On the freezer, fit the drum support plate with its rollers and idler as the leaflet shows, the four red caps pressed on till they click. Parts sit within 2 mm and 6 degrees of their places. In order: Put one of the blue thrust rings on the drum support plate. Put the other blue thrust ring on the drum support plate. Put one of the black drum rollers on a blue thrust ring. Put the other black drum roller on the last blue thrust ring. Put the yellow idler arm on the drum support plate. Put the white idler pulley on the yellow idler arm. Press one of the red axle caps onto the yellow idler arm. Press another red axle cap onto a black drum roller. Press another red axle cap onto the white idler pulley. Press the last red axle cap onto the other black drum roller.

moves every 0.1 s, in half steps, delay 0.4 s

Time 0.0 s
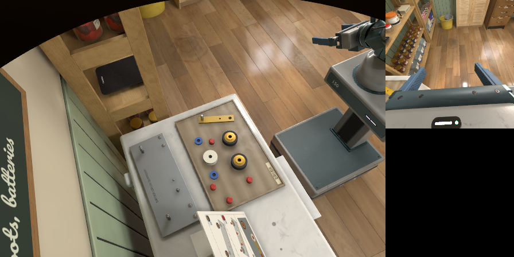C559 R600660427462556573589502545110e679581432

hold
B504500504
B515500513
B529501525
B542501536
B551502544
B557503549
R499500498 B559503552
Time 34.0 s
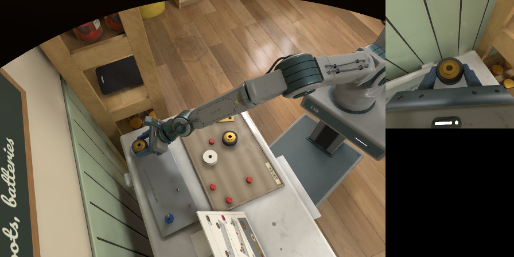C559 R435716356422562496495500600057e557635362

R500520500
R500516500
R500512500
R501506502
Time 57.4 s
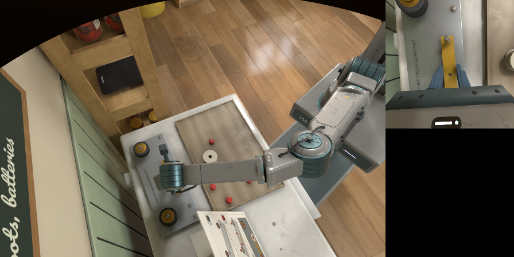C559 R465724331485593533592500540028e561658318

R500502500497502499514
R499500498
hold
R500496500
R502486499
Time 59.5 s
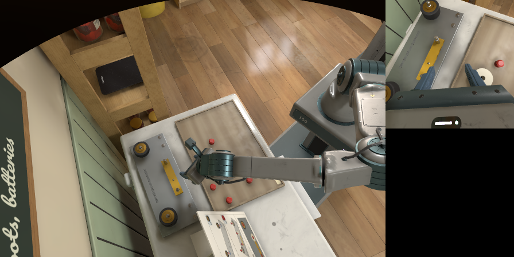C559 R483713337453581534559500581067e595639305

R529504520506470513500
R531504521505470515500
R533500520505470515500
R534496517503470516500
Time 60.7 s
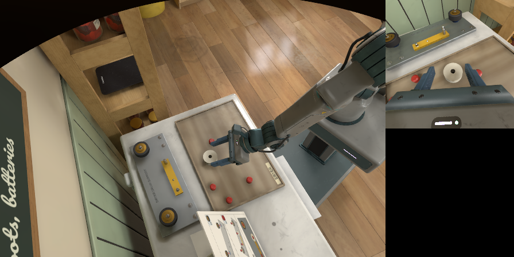C559 R503715346420560501501500600067e586599343

R484526507500506500500
R479538507500508500500
R485544505500506500500
R490538502500504500500e479536472
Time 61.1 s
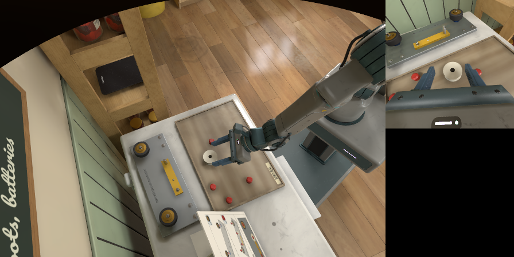C559 R502715347420560500501500600067e584600342

R495526502
R498512501
hold
hold
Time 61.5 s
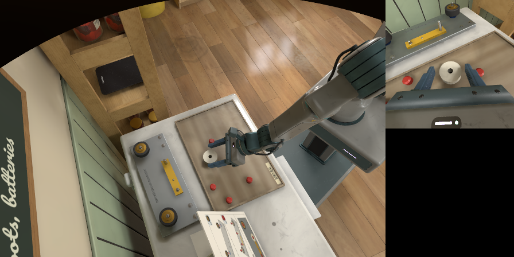C559 R499723348420560504506500600067e578608337

R500500500500500500460
R500500500500500500460
R500500500500500500460
R500500500500500500490
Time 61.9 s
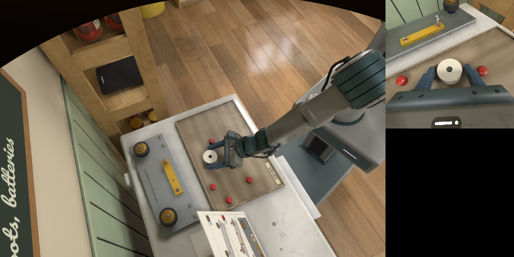C559 R498726348420560505506500600067e578609336

R500500500500500500490
R500500500500500500490
hold
hold
hold
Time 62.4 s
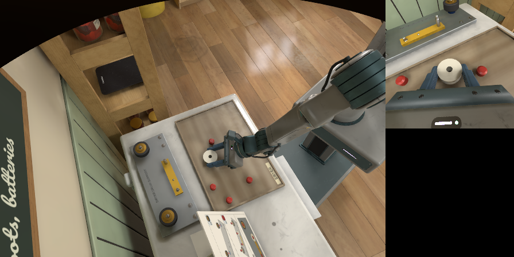C559 R498726348420560505506500600051e577609336

hold
R500486500
R496468500
R479452498500496500500
R457448497500494500500e502468543
R432454496500488500500e473474563
R418464493501484502500e451484577
R421474496501484502500e450492573
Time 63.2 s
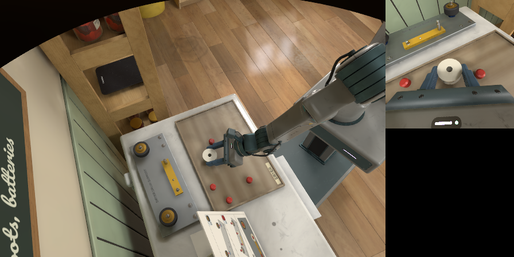C559 R497721348420560504506500600051e579607337

R435484497500486500500e455500560
R454490495500490500500e466502546
R468494497e475504533
R484496499e488502517
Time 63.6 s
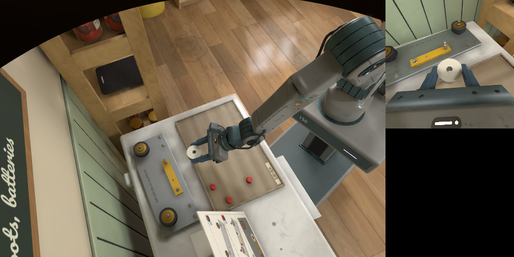C559 R480712347420560496495500600051e572601353

Re496500506
hold
hold
R488500497
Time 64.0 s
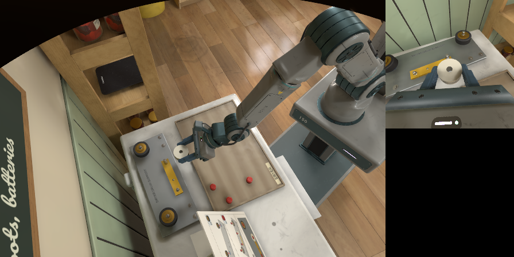C559 R473711346420560493491500600051e567602360

R473500495
R460502494e474514514
R450502492e467518524
R450504492e467522519
R458508490e471522513
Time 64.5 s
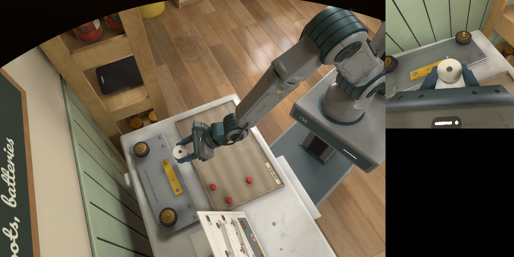C559 R472710346420560493491500600051e566602360

R471510494e476518506
R484514499e483514501
R495514498e489510500
R500512500e494508501
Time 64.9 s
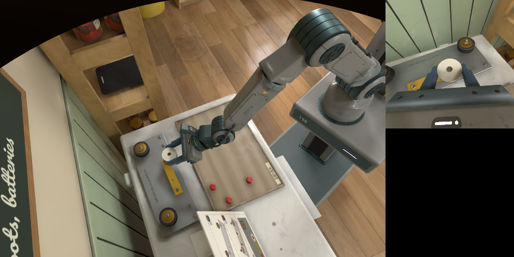C559 R462711344421560493491500600051e560606363

R501510502e496506500
R501510502e494506501
R500510500e494506501
R500510500e493506499
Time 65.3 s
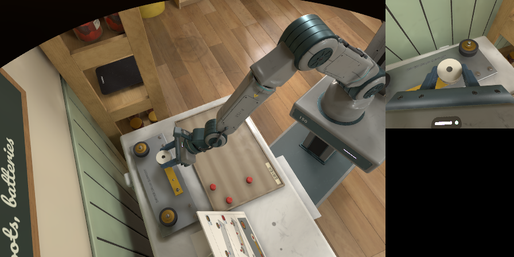C559 R458714343420560492490500600051e556610364

R500510500e495506498
R500514500e495508498
R500516500e495508498
Re495506498
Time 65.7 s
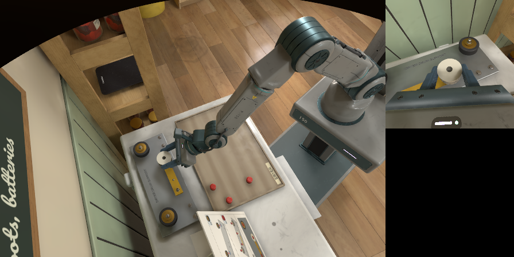C559 R458716343420560493491500600051e555611364

hold
hold
R500508500
R501500497
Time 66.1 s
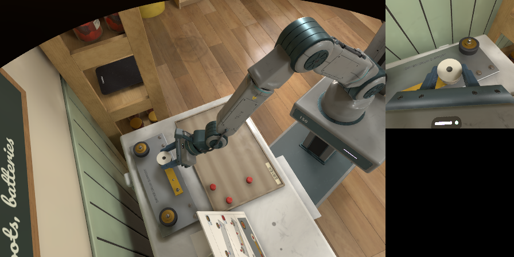C559 R458716343419559492491500600051e554611364

R501498497
hold
R500500500
R500506500
R500510500
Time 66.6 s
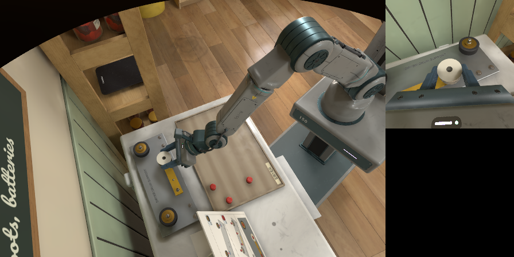C559 R458716343420560492491500600051e555611364

R500510500
R500506500
hold
hold
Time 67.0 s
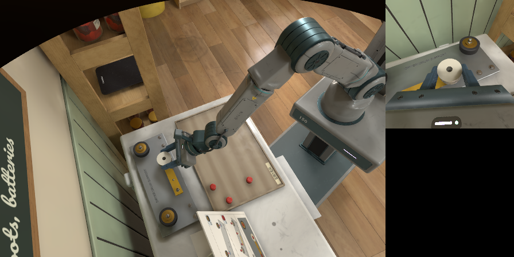C559 R458717343420560493490500600051e555611364

R502510499
R502520499
R500522500
R500514500
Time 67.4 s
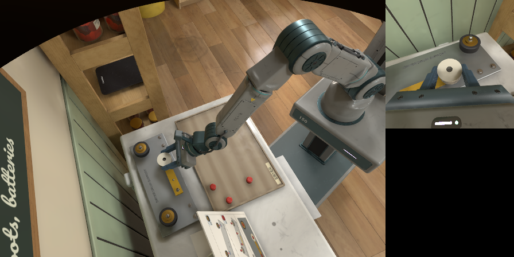C559 R458718343420560493491500600051e554612364

R500506500
hold
hold
R500502500500500500515
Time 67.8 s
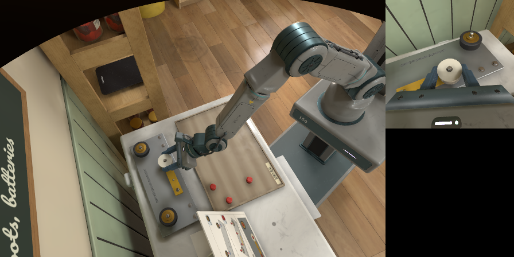C559 R458722343420560493491500600051e552614364

R500500500
hold
R501496502
R505488502
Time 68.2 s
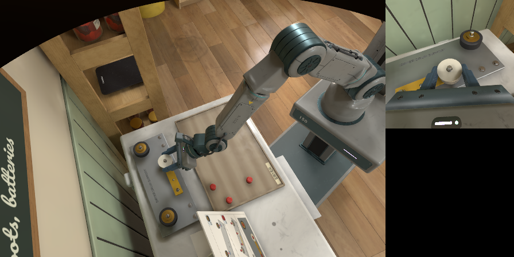C559 R458722342420560492490500600054e552614364

R513476501
R531464495500498500500
R550460484500494500487
R570468470500490500500
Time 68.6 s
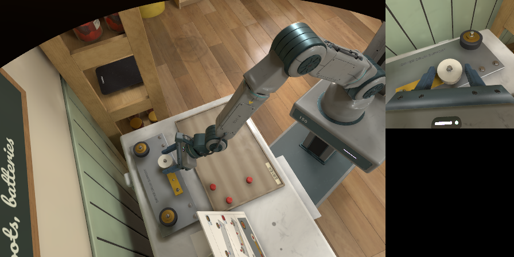C559 R458721343420560492490500600066e552614364

R586482461500486500480
R591496454500484500500
R593504453500482500500e531480490
R589508453500482500500
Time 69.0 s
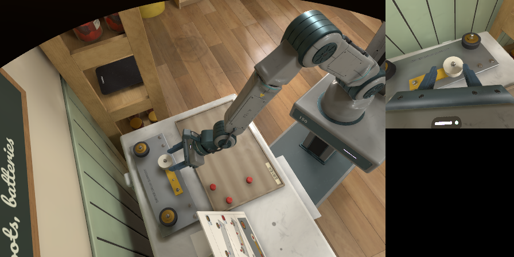C559 R469713339421560489486500599053e560605365

R583508456499484503500
R570506461498488501500
R557506470500492500500
R542504477500494500500
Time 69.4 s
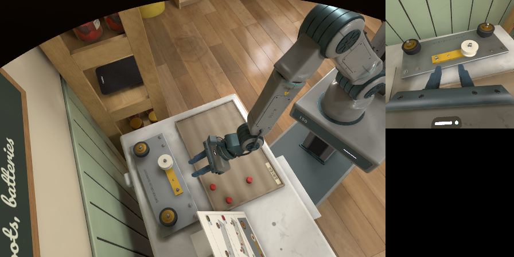C559 R487713331422560480475500597037e566601364

R528504485500496500500
R513502494
R504500498
hold
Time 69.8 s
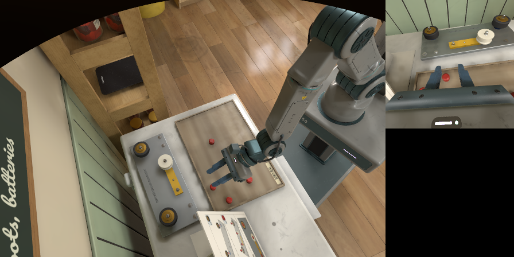C559 R501714323423559473467500594037e570599362

hold
R494512496
R488526492
R485536491
R486540493
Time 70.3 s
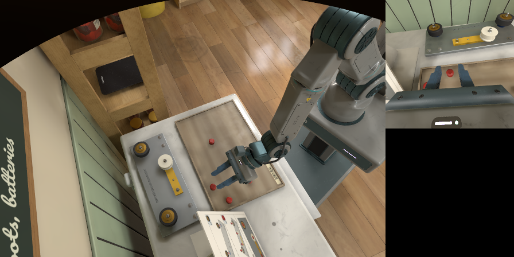C559 R504715322424559472466500594037e571598361

R489534496
R495526498
R497512499
hold
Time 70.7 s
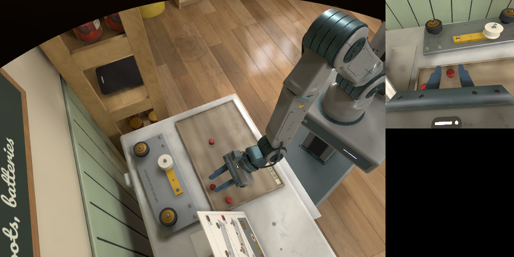C559 R501722320424559472466500594037e565604358

hold
R501500502500500500463
hold
R500500500
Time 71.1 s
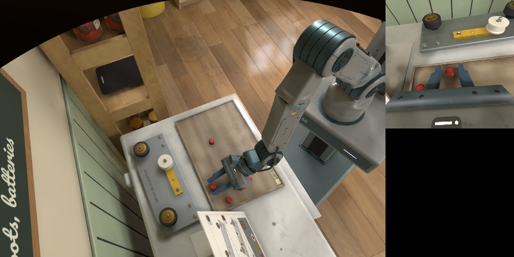C559 R500725320424559472466500594037e562607357

hold
hold
hold
R500488500
